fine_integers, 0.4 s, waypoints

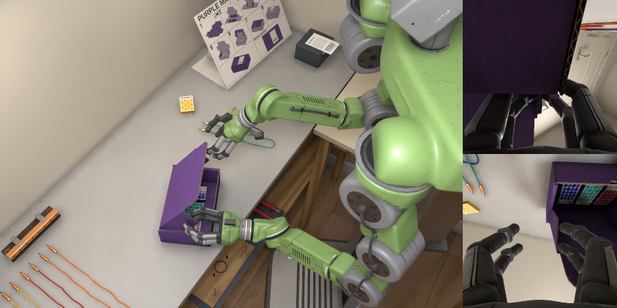R 447 -163 962, 64 0 -77, -5 100 -3, 61, tips 19 -38 147, 18 38 146, -18 37 146, -18 -38 147. L 488 85 892, 100 4 5, -4 100 -3, 0, tips 18 7 147, 18 -6 146, -18 -8 146, -18 6 147. Base. Camera 297 644 2043, 7 -58 -81, -99 -11 0
44743,-16257,96178,-714,24492,-213,6060,1862,-3838,14655,1842,3822,14643,-1842,3746,14649,-1842,-3755,14691,48767,8458,89232,-592,15184,77,0,1801,745,14651,1842,-575,14593,-1842,-787,14591,-1842,575,14670,0,0,0

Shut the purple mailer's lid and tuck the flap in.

48831,-19304,98033,-7583,26734,-818,6078,1867,-3837,14613,1842,3800,14674,-1842,3690,14648,-1842,-3757,14653,48785,8438,89191,-591,15170,83,0,1812,-739,13922,1842,1422,13588,-1842,887,13749,-1842,-1423,13628,1,-4,-2
